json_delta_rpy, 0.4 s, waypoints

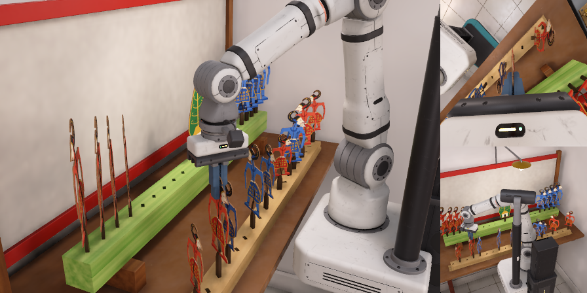R 278 363 1044, -1 0 -100, 60 80 0, 2. Base. Camera -90 1073 1468, 42 -82 -38, -89 -46 0

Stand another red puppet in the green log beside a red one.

{"arm": {"position": {"x": 27.6, "y": -6.5, "z": 75.8}, "rotation": {"roll": 0.1, "pitch": -0.1, "yaw": -2.0}, "grip": 0.00}}
